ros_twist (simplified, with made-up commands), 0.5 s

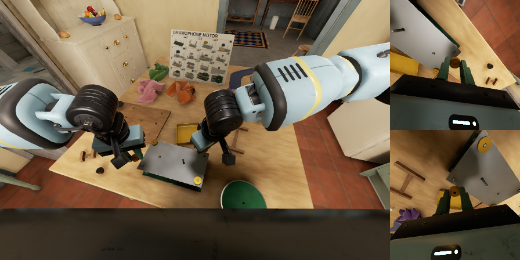R 408 -34 140, 17 11 -98, -58 82 -1, 23. L 365 195 153, 1 0 -100, -26 97 0, 24. Base. Head 0 52. Camera 175 0 535, 62 0 -79, 0 -100 0

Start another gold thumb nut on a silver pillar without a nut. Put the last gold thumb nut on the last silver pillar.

right_twist: {linear: {x: 0.000, y: 0.000, z: -0.028}, angular: {x: 0.00, y: 0.00, z: -0.02}}
right_gripper: {position: 0.018}
left_twist: {linear: {x: 0.002, y: 0.000, z: -0.028}, angular: {x: 0.00, y: 0.00, z: -0.02}}
left_gripper: {position: 0.018}
cmd_vel: {linear: {x: 0.001, y: 0.000}, angular: {z: 0.001}}
head: {pan: 0.00, tilt: 0.00}
